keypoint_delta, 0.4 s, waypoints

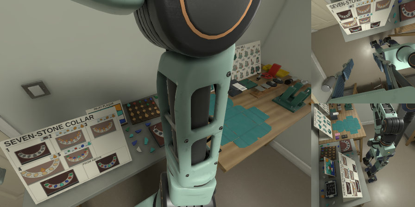R -302 232 60, 0 100 0, 88 0 47, 74. Base. Head -29 43. Camera 1556, 0 68 73, 100 0 0

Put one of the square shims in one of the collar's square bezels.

R569534624538500523461500479 B500500500
